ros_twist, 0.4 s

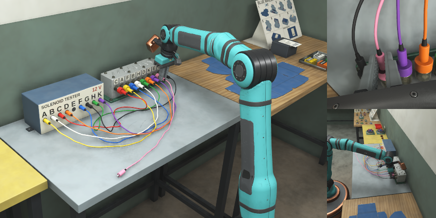R 696 -393 65, 17 -5 -98, 25 97 0, 12. Camera -126 1131 865, 41 -77 -49, -87 -50 6

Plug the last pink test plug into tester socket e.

twist: {linear: {x: -0.006, y: 0.000, z: 0.006}, angular: {x: 0.00, y: 0.01, z: -0.01}}
gripper: {position: 0.027}
